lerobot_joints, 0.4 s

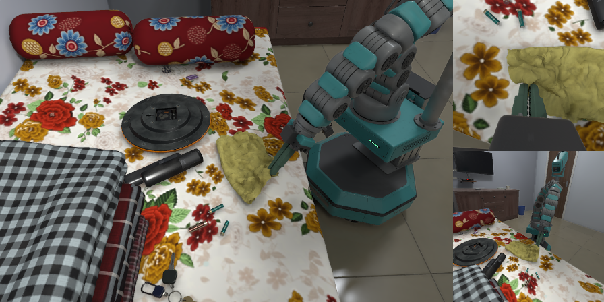R joints -9 5 -18 26 27 12 21, 621 148 78, 49 -11 -87, -22 -98 0, 2. Torso joints 211. Camera 1035 641 771, -34 -62 -70, -87 49 -1
{"j1.pos": -9.0, "j2.pos": 5.4, "j3.pos": -17.8, "j4.pos": 25.6, "j5.pos": 27.0, "j6.pos": 11.7, "j7.pos": 21.3, "grip.pos": 3, "t1.pos": 210.7}

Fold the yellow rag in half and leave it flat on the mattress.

{"j1.pos": -7.3, "j2.pos": 6.1, "j3.pos": -17.2, "j4.pos": 24.3, "j5.pos": 26.5, "j6.pos": 13.9, "j7.pos": 21.1, "grip.pos": 0, "t1.pos": 210.7}
